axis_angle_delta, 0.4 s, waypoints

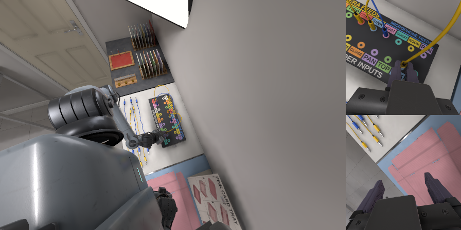R 39 -54 228, -22 17 -96, 78 -57 -28, 94. L 221 254 120, 61 12 -79, 20 -98 0, 15. Head 64 68. Camera 185 51 993, 16 34 -93, 90 -44 0

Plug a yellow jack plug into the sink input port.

right position: 0.0 0.0 0.0
left position: 0.0 -0.1 -0.5; rotation: 0.99 0.14 -0.04 0.8; gripper: 0.0
